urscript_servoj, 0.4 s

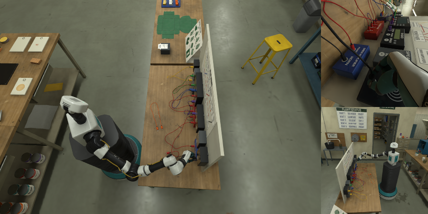R joints 37 50 78 70 -62 -90, 616 -544 204, 67 -37 -64, 48 88 0, 5, tips 16 32 124, 17 58 125, 7 46 63, -10 43 56, -22 42 51. Torso joints 324. Base. Camera 326 -703 1562, 17 44 -88, 89 -45 -5
servoj([0.6471, 0.8734, 1.3563, 1.2223, -1.0827, -1.5712])
rq_move(242)
set_thumb([0.016, 0.032, 0.124])
set_index([0.017, 0.058, 0.125])
set_middle([0.007, 0.046, 0.063])
set_ring([-0.010, 0.043, 0.056])
set_little([-0.022, 0.042, 0.051])
set_torso([0.324])
set_base([0.000, 0.000, 0.0000])

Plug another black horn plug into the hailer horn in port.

servoj([0.6619, 0.8663, 1.3417, 1.2174, -1.0901, -1.5797])
rq_move(255)
set_thumb([0.019, 0.061, 0.112])
set_index([0.021, 0.030, 0.112])
set_little([-0.021, 0.042, 0.051])
set_base([0.000, 0.000, -0.0001])
